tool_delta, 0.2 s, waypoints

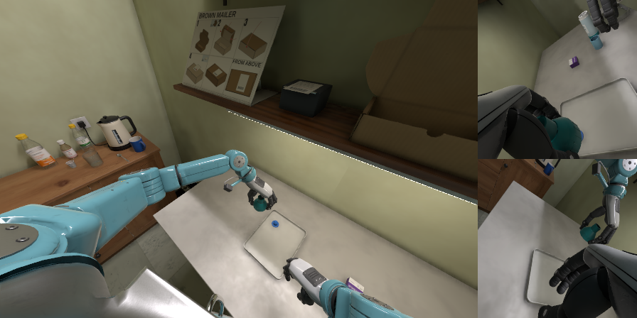R 154 544 114, 0 100 0, -37 0 93, 30, tips 15 24 125, 21 69 126, 4 69 126. L 85 545 373, 0 100 0, -96 0 27, 45, tips 16 -17 124, 20 -77 125, 4 -77 125. Base. Camera 1515, 0 64 77, 100 0 0

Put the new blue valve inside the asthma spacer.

R499499500500500500501t500500500i500500500 L500499500500500500485t502464489i500523494m501514496 B504525540
